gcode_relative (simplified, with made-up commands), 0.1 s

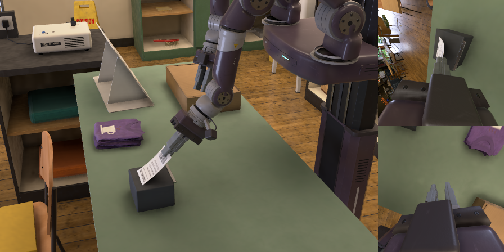R 370 -104 204, 35 24 -91, 56 -83 -1, 22. L 545 192 146, 68 4 -73, -73 -3 -69, 0. Base. Camera 731 1293 815, -20 -86 -47, -97 23 -1

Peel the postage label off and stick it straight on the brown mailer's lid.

T2 G91 G1 X1.1 Y0.2 Z2.3 A0.0 B0.0 C0.0 S0.0
